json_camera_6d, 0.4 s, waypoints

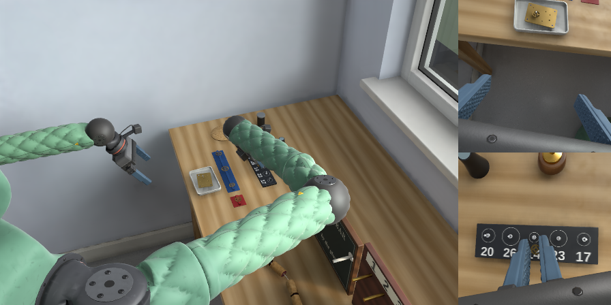R 108 35 1691, 41 53 74, 52 53 -67, 13. L -275 54 1594, 58 56 59, 15 64 -76, 110. Camera 1872, -4 -76 -65
{"right": {"position": [0.108, 0.035, 1.691], "rotation": [0.747, -0.662, 0.062, 0.524, 0.530, -0.666], "gripper": 0.013}, "left": {"position": [-0.275, 0.054, 1.594], "rotation": [0.799, -0.529, -0.286, 0.151, 0.637, -0.756], "gripper": 0.110}}

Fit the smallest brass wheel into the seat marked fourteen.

{"right": {"position": [0.108, 0.034, 1.692], "rotation": [0.747, -0.661, 0.061, 0.525, 0.531, -0.665], "gripper": 0.000}, "left": {"position": [-0.305, 0.052, 1.586], "rotation": [0.832, -0.499, -0.243, 0.154, 0.629, -0.762], "gripper": 0.110}}
